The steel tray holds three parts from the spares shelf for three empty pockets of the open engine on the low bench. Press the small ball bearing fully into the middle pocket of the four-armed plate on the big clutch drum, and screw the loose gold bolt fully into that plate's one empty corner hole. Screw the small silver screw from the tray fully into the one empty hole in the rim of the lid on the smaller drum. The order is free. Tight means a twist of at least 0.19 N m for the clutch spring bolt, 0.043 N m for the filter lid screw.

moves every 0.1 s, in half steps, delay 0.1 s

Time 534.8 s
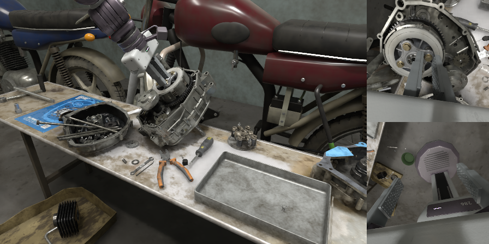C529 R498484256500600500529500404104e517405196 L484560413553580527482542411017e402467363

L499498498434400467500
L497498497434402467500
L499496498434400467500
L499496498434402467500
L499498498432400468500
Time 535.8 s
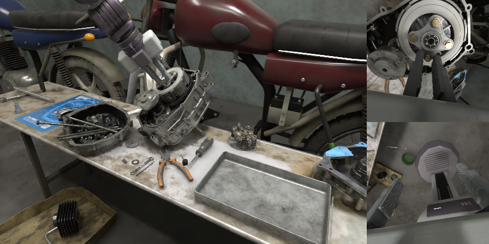C529 R498484256500600500529500404104e516405196 L484560413553580527580442513017e401468363

L499498498434402467500
L499496498432400468500
L499498498432400468500
Re500500506 L499498498434400467500e498512501
L499498496434402467500
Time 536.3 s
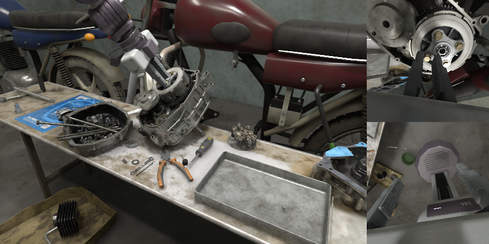C529 R498484256500600500529500404104e516405196 L484560413554580527518458589017e401468363

L499496498434402467500
L497498499432400468500
L499498498434402467500
L499498498434402467500
L499498498437404468500
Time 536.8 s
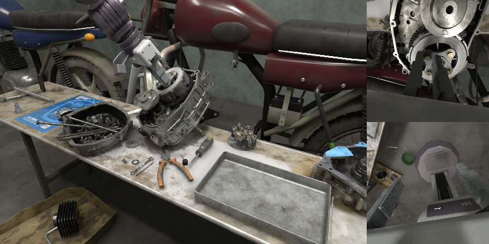C529 R498484256500600500529500404104e517405196 L484560413554580527438515577017e400470362

L499496498445418474500
L499496496458438479483
L499498498476464488500
L500498500492488497500
L500500500511518507500
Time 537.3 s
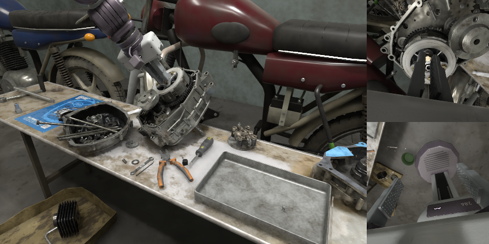C529 R498484256500600500529500404104e517405196 L484560413554580527416548524010e400470362

L499500498528542513500
L500498500546568521500
L499500498560586529500
L499500498566598533500
L499500498566598533500
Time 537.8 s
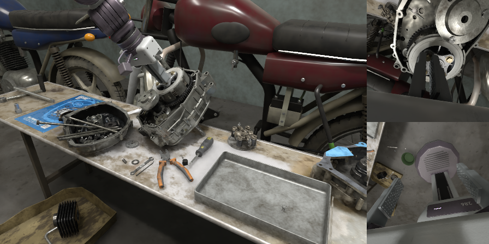C529 R498484256500600500529500404104e517405196 L484560413554580528434519573009e401470363

L499500498566600533500
L498500501568598532500
L498500501568600532500
L498500501568600532500
L498500501566598533500
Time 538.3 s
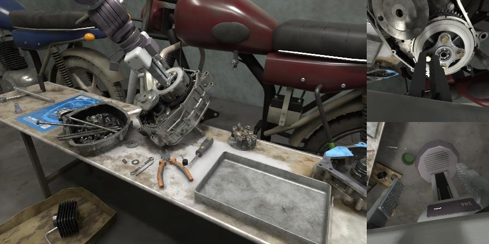C529 R498484256500600500529500404104e517405196 L484560413554580527513461591009e401469363

L498498501568598532500e501506502
L498498501568598532500
L498498501568598532500
L498498501568600532500
L498498501568598532500
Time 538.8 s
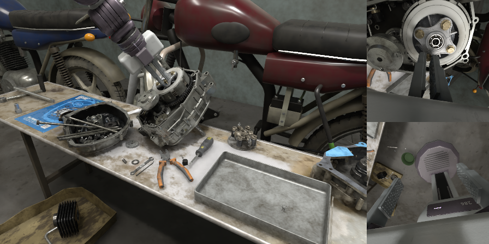C529 R498484256500600500529500404104e516405196 L484560413554580527578441519009e401469363

L499498503568600532500
L499498503568598532500
L501498502568598532500
L501498502568598532500
L501498502566598533500
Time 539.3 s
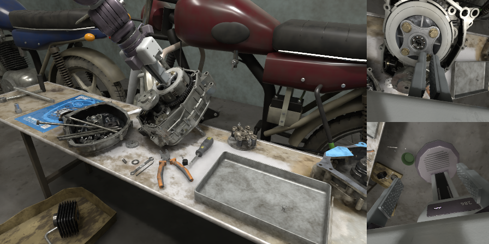C529 R498484256500600500529500404104e516405196 L484560413553580527566480428009e402468363

L500498500566598533500
L500498500568600532500
L500498500567600530500
L500498500566600533500e501506502
L500498500563592530500
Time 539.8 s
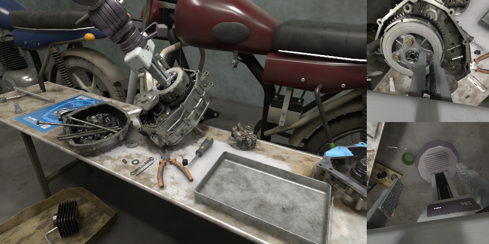C529 R498484256500600500529500404104e516405196 L484560413554580527488539409009e402467363

L500498500542562521500
L500498500518528508500
hold
hold
L500498500500498500510
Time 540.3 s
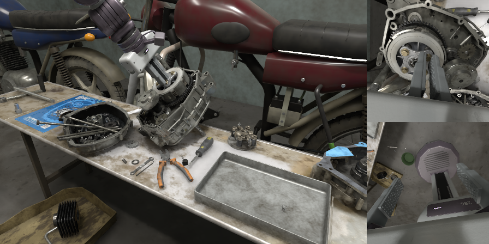C529 R498484256500600500529500404104e516405196 L484560413553580527453555431009e402467363

L499496498497492497508
L499496498476462488500
L499496496452428475500
L499496498437406468500
L499498498432402468500
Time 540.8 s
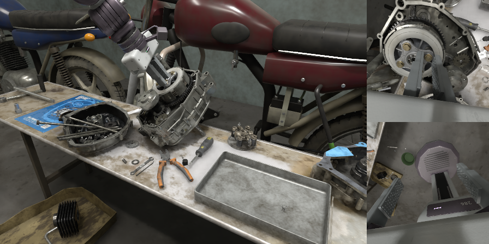C529 R498484256500600500529500404104e516405196 L484560413553580527483542411017e402467363

L499498498432402468500
L499498498434400467500
L499498498434400467500
L499496498434402467500
L499496498434400467500
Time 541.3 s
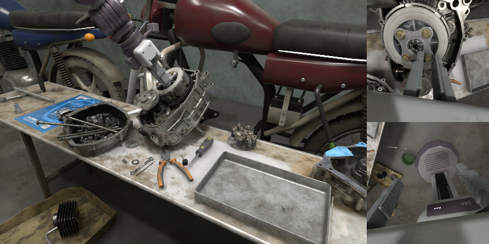C529 R498484256500600500529500404104e516405196 L484560413554580527563483424017e402468363

L497498497434400467500
L499498498432400468500
L499496498432402468500
L499496498434400467500
L497498497434400467500
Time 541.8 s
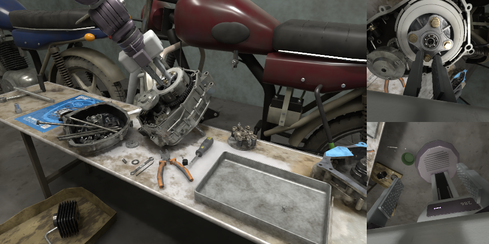C529 R498484256500600500529500404104e516405196 L484560413554580527580442513017e402468363

L499498498434402467500
L499498498434402467500
L499498498432400468500
L499498498434402467500
L499496498434400467500
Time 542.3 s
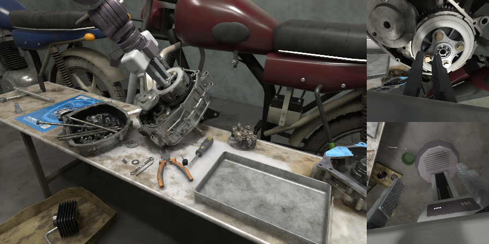C529 R498484256500600500529500404104e516405196 L484560413554580527517458589017e401469363

Re500498504 L499498498434402467500e498512501
L499496498432400468500
L499496498434400467500
L497500497434402467500
L499498498437404468500
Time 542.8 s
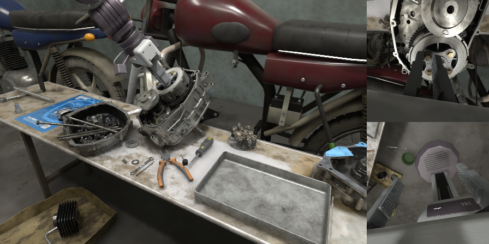C529 R498484256500600500529500404104e517405196 L484560413553580528437516576017e401470362

L499498498445420474500
L499496498458438479483
L499498498476464488500
L500498500494488496500
L500500500513518506500
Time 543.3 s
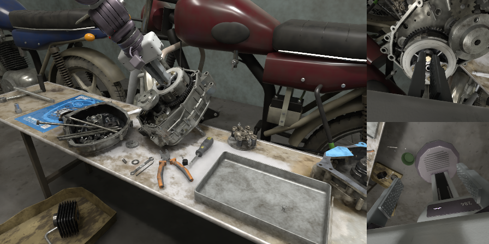C529 R498484256500600500529500404104e517405196 L484560413553580527416548523010e400470362

L499500498528542513500
L499500498545568522500
L499500498558586529500
L499500498566596533500
L499500498566598533500
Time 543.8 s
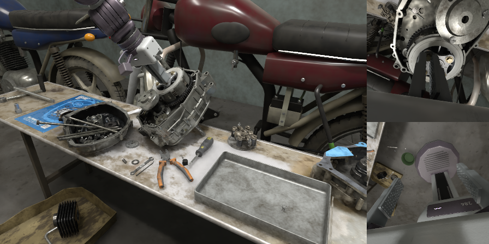C529 R498484256500600500529500404104e517405196 L484560413554580527434520572009e401470363

L500500500568600532500
L498500501568600532500
L498500501568600534500
L498500501568600534500
L498500501566598533500
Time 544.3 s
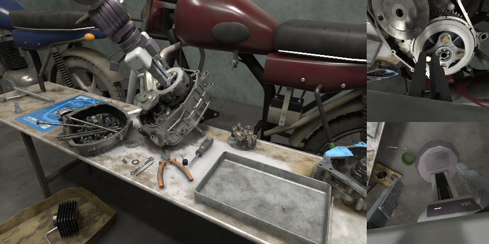C529 R498484256500600500529500404104e517405196 L484560413554580527512461591009e401469363

L498500501566598533500
L498500501568598532500
L498498501568598532500e501506502
L498498501568598532500
L499498503568600532500
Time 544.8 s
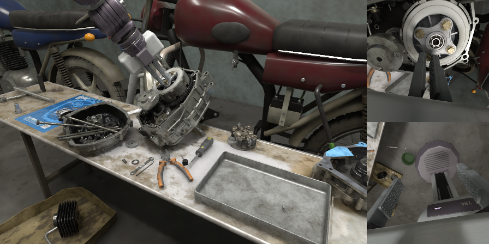C529 R498484256500600500529500404104e516405196 L484560413554580527578441520009e402469363

L499498503568600532500
L499498503568598532500
L501498502568598532500
L501498502568600532500
L501498502568600532500
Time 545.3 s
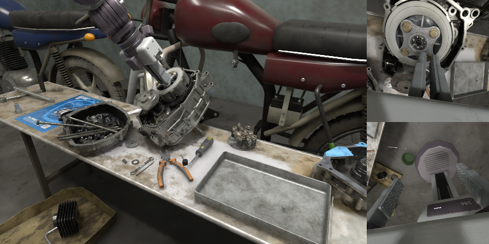C529 R498484256500600500529500404104e516405196 L484560413553580527567479429009e402468363

L501498502568600532500
L501498502568598532500
L500498500568598532500
L500498500568600532500
L500498500563594530500
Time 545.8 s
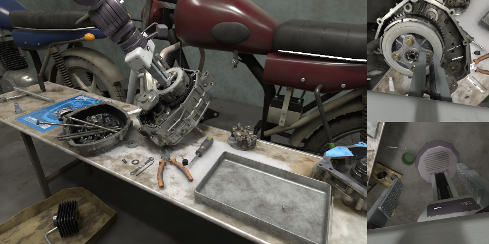C529 R498484256500600500529500404104e516405196 L484560413553580527489539408009e402467363

L500498500542562521500
hold
hold
L500498500500500500500
hold
hold
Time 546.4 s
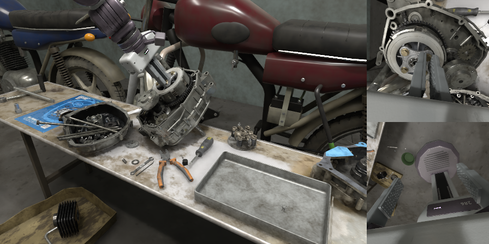C529 R498484256500600500529500404104e516405196 L484560413553580527453554430009e403467363

L500498500500500500510
L499496498497494497508
L499496498475462486500
L499496496452426475500
L499496498437406470500
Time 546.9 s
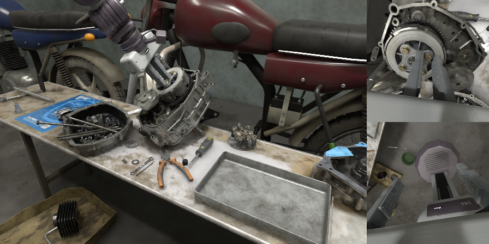C529 R498484256500600500529500404104e516405196 L484560413553580527467549419017e403467363

L499498498434402467500
L499498498434402467500
L499498496434402467500
L499496498432400468500
L497498497432400468500
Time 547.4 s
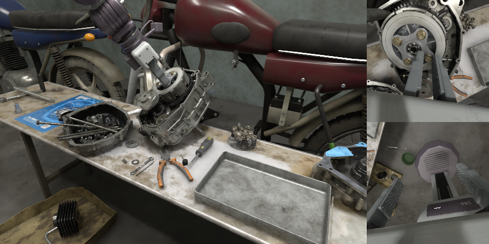C529 R498484256500600500529500404104e516405196 L484560413553580527550496414017e402467363

L499498498434400467500
L499498498434400467500
L499498498434400467500
L499496498434402467500
L499496498434402467500
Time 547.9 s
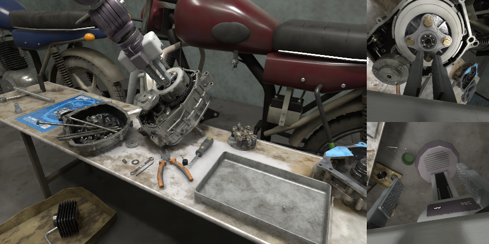C529 R498484256500600500529500404104e516405196 L484560413553580527584446494017e402468363

L499498498434402467500
L499498498434400467500
L499498498434400467500
L499498498434402467500
L499496498434402467500
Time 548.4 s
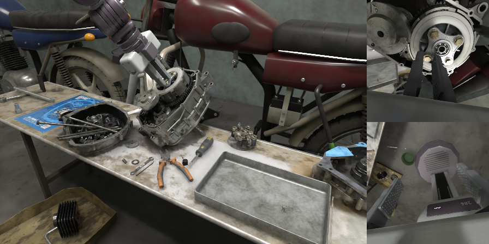C529 R498484256500600500529500404104e516405196 L484560413553580527534450580017e402468363

L499496498434402467500
L499498498432402468500
L497498499432400468500
L499496498434400467500e498510501
L499498496434402467500
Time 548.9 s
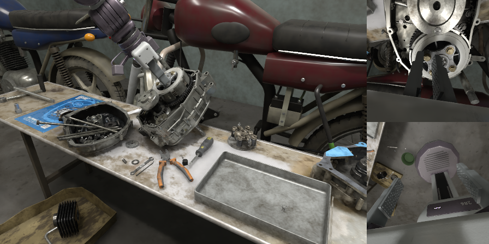C529 R498484256500600500529500404104e516405196 L484560413553580527450504586017e402469363

L499498498436404466500
L497498499445418474500
L499496498458438479483
L501498497476464488500
L499498498492490497500
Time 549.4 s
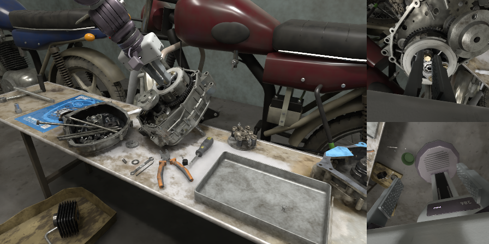C529 R498484256500600500529500404104e516405196 L484560413554580527416548526013e401470363

L499500498513518506500
L499500498528540513500
L499500498545564522500
L499500498554582529500
L499500498561590531500
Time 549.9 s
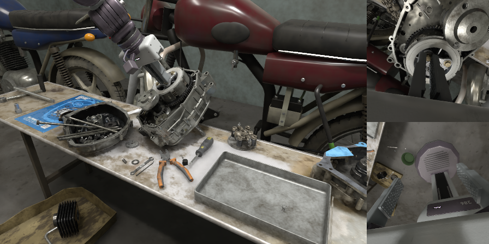C529 R498484256500600500529500404104e516405196 L484560413554580527424532556009e401470363

L499500498563592530500
L497500499563592530500
L497500499563592532500
L497500499563592532500
L498500501563592530500
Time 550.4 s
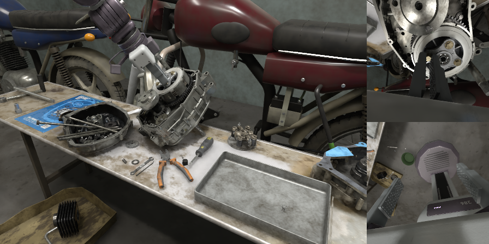C529 R498484256500600500529500404104e516406196 L484560413554580527486476596009e402469363

L498500501563592530500
L498500501563590530500
L498500501563590530500
L498498501563592530500e501506502
L498498501563592530500
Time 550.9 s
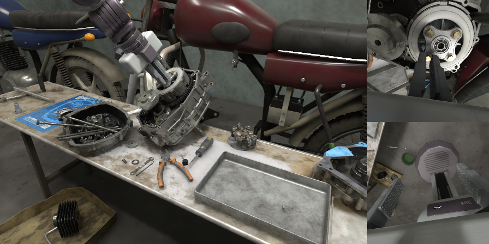C529 R498484256500600500529500404104e516406196 L484560413554580527561441553009e402468363

L499498503563590530500
L499498503563590530500
L499498503563590530500
L499498503563592530500
L499498503563592530500
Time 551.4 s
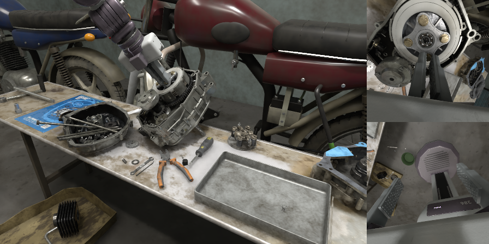C529 R498484256500600500529500404104e516406196 L484560413554580527583457464009e402468363

L499498503563590530500
L501498502563592530500
L501498502563592530500
L501498502563592530500
L501498502562590528500
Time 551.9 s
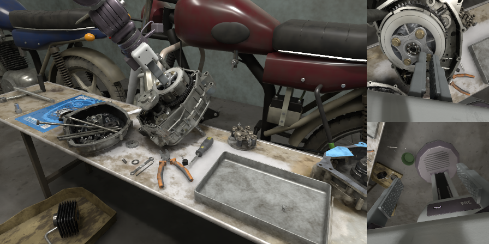C529 R498484256500600500529500404104e516406196 L484560413553580527532510406009e403467363

L500498500563592530500e501506502
L500498500563592530500
L500498500558586529500
L500498500539556517500
L500498500518526508500
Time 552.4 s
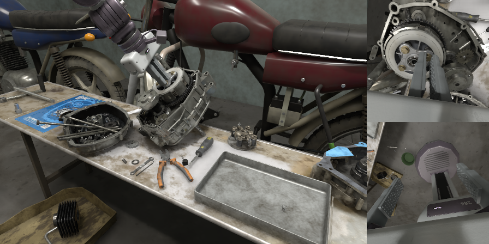C529 R498484256500600500529500404104e516405196 L484560413553580527457553427009e403467363

hold
hold
hold
L499498498500500500510
L499496498495494498508
L499496498474462486500
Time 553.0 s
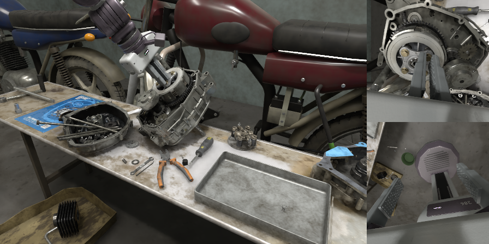C529 R498484256500600500529500404104e516405196 L484560413553580527452555432009e403467363

L499496498452426475500
L499496498437406470500
L499498496434402467500
L499498498434400467500
L499498498434402467500
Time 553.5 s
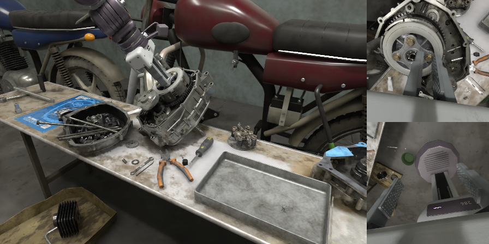C529 R498484256500600500529500404104e516405196 L484560413553580527509526404017e403467363

L499496498434402467500
L499498496434402467500
L499498498434402467500
L499498498432402468500
L499496498432400468500
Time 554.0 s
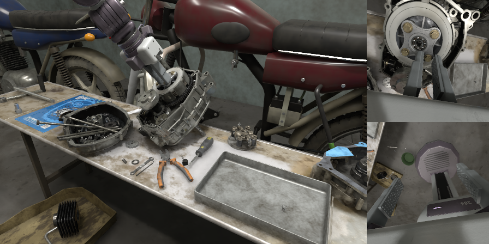C529 R498484256500600500529500404104e516405196 L484560413554580527577467445017e402468363

L499496498432400468500
L499498498434400467500
L499498498434400467500
L499498496434400467500
L497496499432400468500
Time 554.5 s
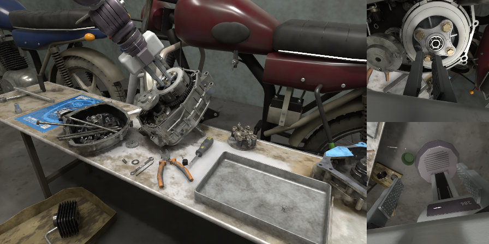C529 R498484256500600500529500404104e516405196 L484560413554580527569440541017e402468363

L497496499434402467500
L499498498434402467500
L499498498434400467500
L499496498432400466500e498512501
L499498498434402467500
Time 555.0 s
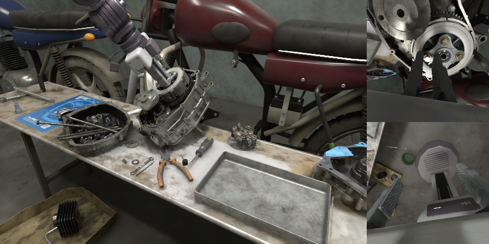C529 R498484256500600500529500404104e516405196 L484560413554580527492473596017e402468363

L499498498434402467500
L499498498432400468500
L499496498435404469500
L499498498445418474500
L499498498460438479483
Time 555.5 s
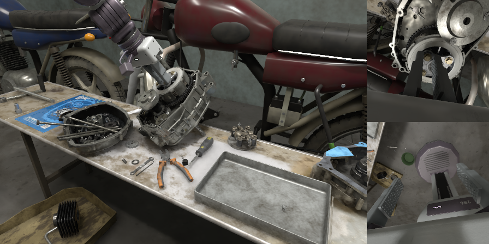C529 R498484256500600500529500404104e516406196 L484560413554580527423533555017e401470363

L499498498476466488500
L499498498492490497500
L500498500513518506500
L499498498528540513500
L499498498546566521500
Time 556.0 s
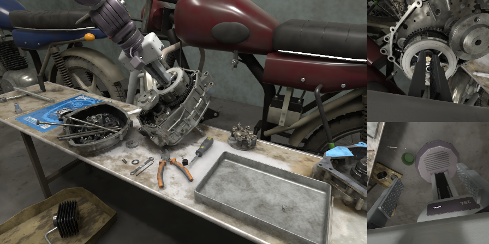C529 R498484256500600500529500404104e516406196 L484560413554580527416546529009e401470363

L499498498558586529500
L499498498566598533500
L497498499566598533500
L497498499568600532500
L497498499568598532500
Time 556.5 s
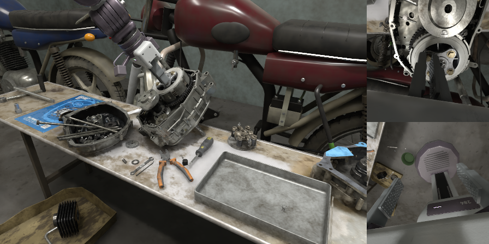C529 R498484256500600500529500404104e516406196 L484560413554580527454501589009e402469363

L498498501568598532500
L498498501568600532500
L498498501568600532500
L498498501568598532500
L498498501568598532500
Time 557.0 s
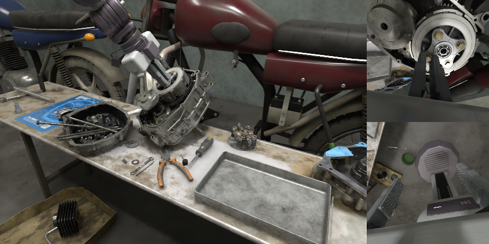C529 R498484256500600500529500404104e516406196 L484560413554580527538449577009e402469363

Re500498504 L498498501568598532500e501508502
L498498501568600532500
L498498501568598532500
L498498501568600532500
L498498501566598533500
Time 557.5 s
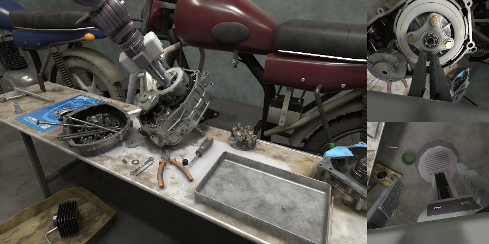C529 R498484256500600500529500404104e516405196 L484561413554580527584448488009e402469363

L498498501566598533500
L498498501568598532500
L500498500568600532500
L500498500566598533500
L500498500566598533500
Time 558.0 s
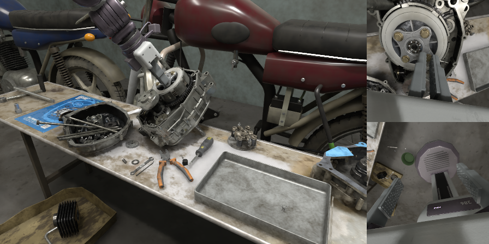C529 R498484256500600500529500404104e516405196 L484561413553580527546499411009e403468363

L500498500565598531500
L500498500566600533500
L500498500563594530500
L500498500544562520500
L500498500518528508500
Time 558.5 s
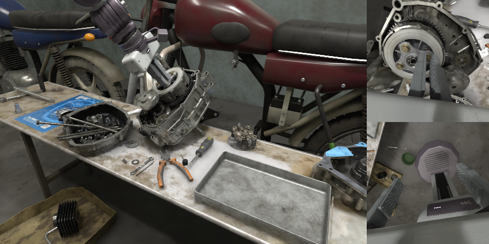C529 R498484256500600500529500404104e516405196 L484561413553580527463551422009e403467363

hold
L500498500500500500500
hold
hold
L499496498500498500510
